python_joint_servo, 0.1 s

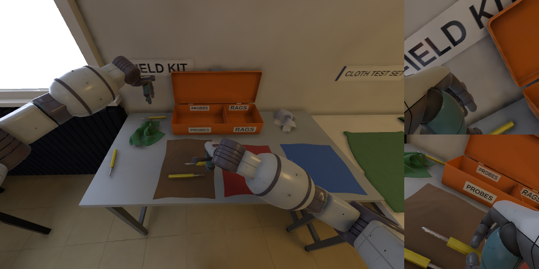R joints 56 36 -56 129 20 -89 67, 575 -24 876, 0 14 -99, 100 2 0, 1, tips 24 41 133, 27 71 135, 9 55 81. L joints 93 44 -67 80 47 -63 43, 937 301 1003, 10 1 -100, -99 -9 -10, 32, tips 22 -32 153, 29 -84 155, 6 -84 154. Torso joints 481. Base. Head 0 45. Camera 196 0 1447, 71 0 -71, 0 -100 0
right.servo_j([0.980, 0.632, -0.970, 2.244, 0.341, -1.550, 1.177])
right.gripper.move(0.001)
right.move_thumb(0.024, 0.041, 0.133)
right.move_index(0.027, 0.071, 0.135)
right.move_middle(0.009, 0.055, 0.081)
left.servo_j([1.626, 0.766, -1.178, 1.399, 0.822, -1.096, 0.753])
left.gripper.move(0.032)
left.move_thumb(0.022, -0.032, 0.153)
left.move_index(0.029, -0.084, 0.155)
left.move_middle(0.006, -0.084, 0.154)
torso.move(0.481)
base.move(0.000, 0.000, 0.000)
head.move(0.001, 0.786)

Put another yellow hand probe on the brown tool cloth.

right.servo_j([0.985, 0.579, -1.001, 2.233, 0.305, -1.583, 1.194])
right.gripper.move(0.000)
right.move_thumb(0.025, 0.044, 0.131)
right.move_index(0.027, 0.069, 0.134)
left.servo_j([1.625, 0.766, -1.178, 1.398, 0.822, -1.095, 0.753])
left.move_middle(0.006, -0.084, 0.155)
